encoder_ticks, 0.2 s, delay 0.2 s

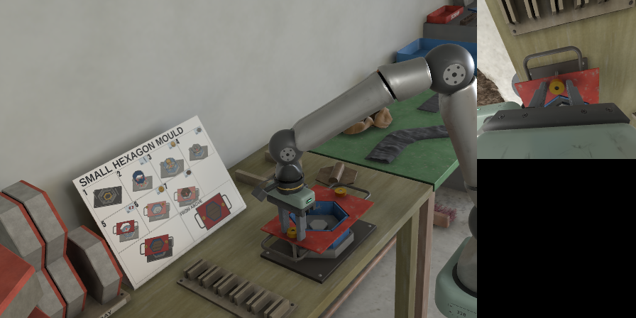R joints 74 14 23 106 -6 61 138, 306 -369 902, 0 0 -100, -11 -99 0, 39. Torso joints 353. Base. Camera 1127 289 1660, -63 -62 -46, -65 75 -11
2887,2205,2307,3254,1977,2747,3617,39,353,0,0,2048

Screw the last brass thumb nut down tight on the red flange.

2946,2210,2376,3256,1957,2745,3049,39,354,0,0,2048
